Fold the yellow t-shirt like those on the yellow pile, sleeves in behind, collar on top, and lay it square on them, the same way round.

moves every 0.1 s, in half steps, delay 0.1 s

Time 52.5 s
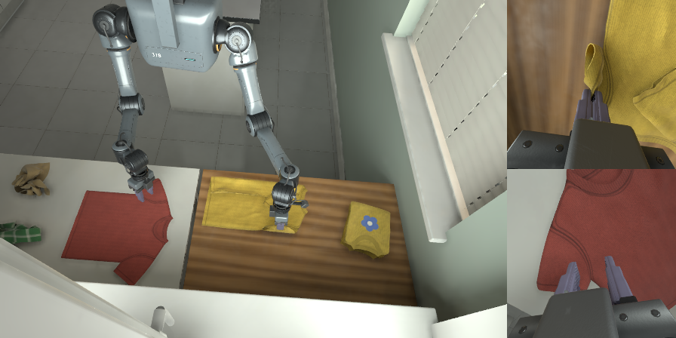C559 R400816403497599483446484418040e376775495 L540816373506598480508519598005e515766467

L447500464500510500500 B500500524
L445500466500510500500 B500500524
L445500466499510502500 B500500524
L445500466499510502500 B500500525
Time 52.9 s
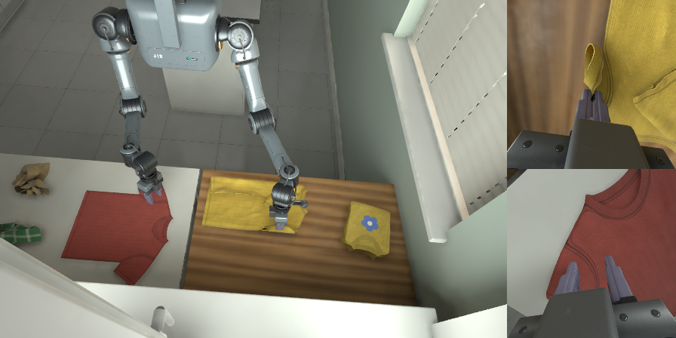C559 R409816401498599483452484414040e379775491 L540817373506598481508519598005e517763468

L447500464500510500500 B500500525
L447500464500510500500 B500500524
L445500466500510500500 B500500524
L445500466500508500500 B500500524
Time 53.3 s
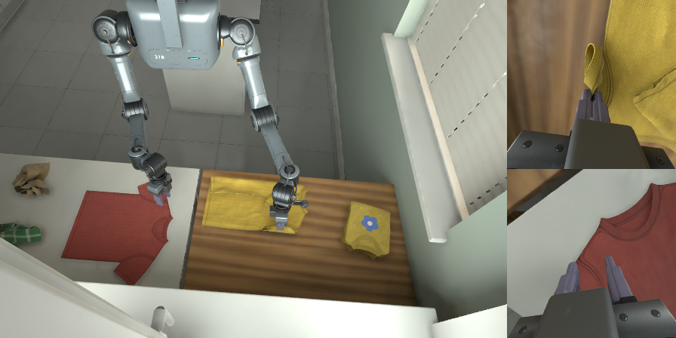C559 R419816400500599483458484410040e382775487 L540817373506598480508519598005e519760469

L448500465500508500500 B500500524
L450498467500510500500 B500500523
L451498468500510500500 B500500522
L451500468500508500500 B500500522
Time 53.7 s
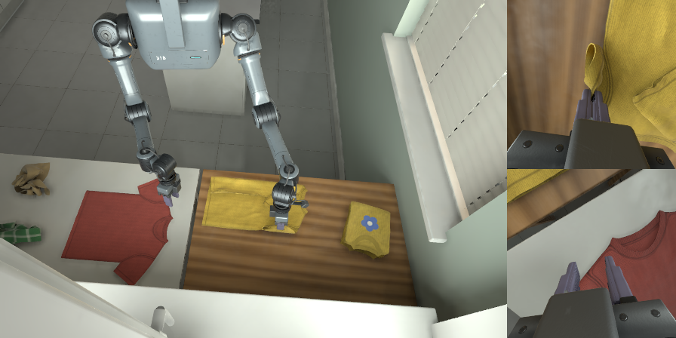C559 R428816399501599483465484408040e385775483 L540816373506598481508519598005e520756469

L453500469500508500500 B500500522
L454500470499508502500 B500500521
L456500472499508502500 B500500519
L459500474500508500500 B500500518
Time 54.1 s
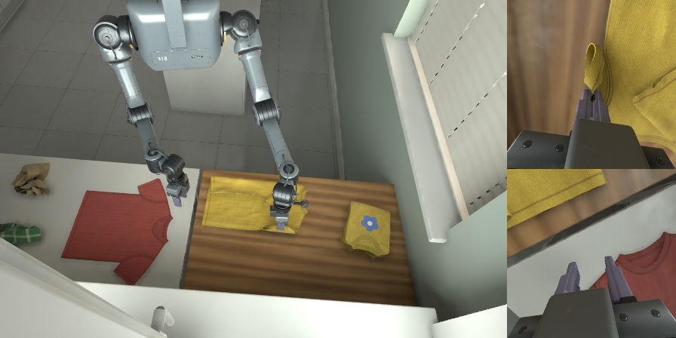C559 R437816399502599483471484406040e388775480 L540817373506598481507519598005e521752470

L460498473500508500500 B500500518
L463500475500506500500 B500500517
L467500478498506499500 B500500516
L468500479500506500500 B500500515
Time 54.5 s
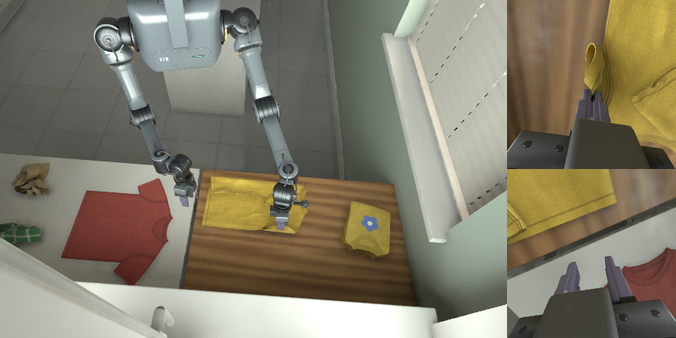C559 R444816400503599483476484404040e391775478 L540816373506598481507519598005e521747469

L471500482500506500500 B500500513
L474498481 B500500512
L477500484500504500500 B500500511
L480500486 B500500509
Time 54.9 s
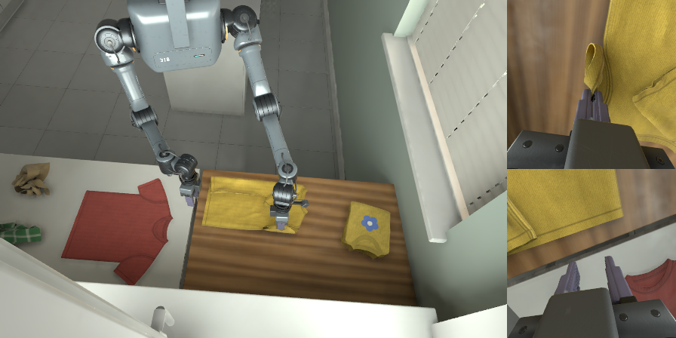C559 R449816400504599483480484403040e393775476 L540816373506598480507519598005e520744469

L482500488500504500500 B500500508
L485502490 B500500507
L488500493500502500500 B500500505
L492500494 B500500504
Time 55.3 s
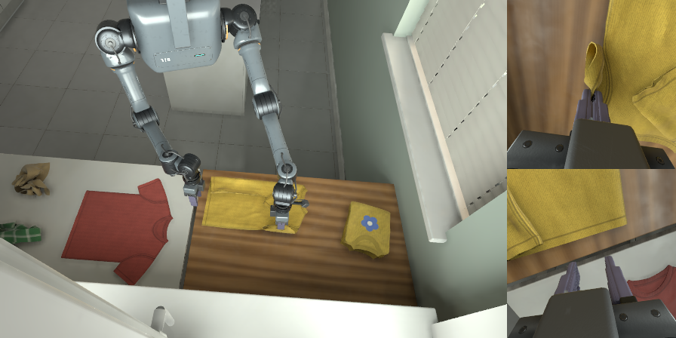C559 R452816401504599483482484403040e395775475 L541817373506598481507519598005e520740469

L495500496
hold
hold
hold
hold
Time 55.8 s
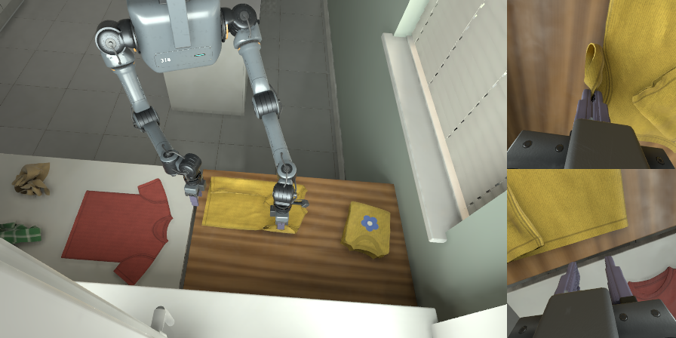C559 R453816401504599483483484403040e395775475 L540817373506598481507519598005e520739468

R505502491502498501500
R511502480503498503500 L500500500
R517504470506496502500
R521508465506496502497
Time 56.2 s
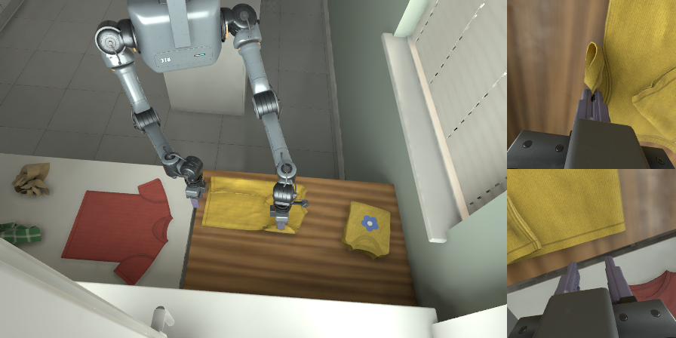C559 R454816398503599485484486402040e396774473 L540817373506598481507519598005e520739468

R522512467507494504500
R520512470507494504500
R517514473507494504500
R515516476506496502500
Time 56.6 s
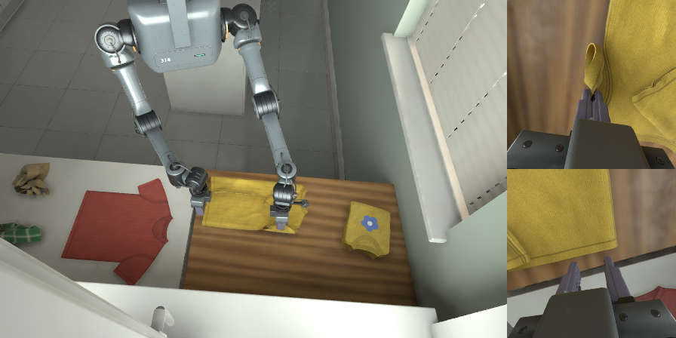C559 R459819391501600491489491401037e401768463 L540817373506598481507519598005e520739468

R512516479507496501500
R511518480507496501500
R510522485507498501500
R507524488506500499500
